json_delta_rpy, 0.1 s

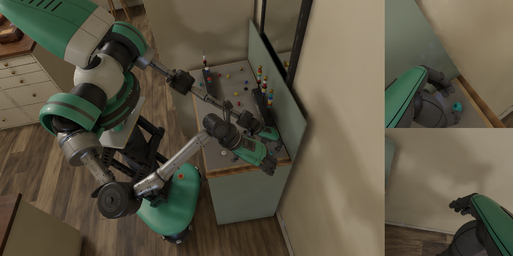R 578 -173 1158, 0 0 -100, 100 0 0, 96, tips 15 -12 123, 21 106 124, 4 106 125, -13 107 122, -28 104 102. L 657 79 854, 13 -15 -98, -98 -18 -10, 32, tips 15 -23 125, 24 -70 126, 7 -70 126, -9 -40 66, -22 -39 59. Base. Camera 580 -575 1865, -25 57 -78, 96 23 -14

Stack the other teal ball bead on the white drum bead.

{"left": {"position": {"x": -0.8, "y": 0.6, "z": -5.1}}}
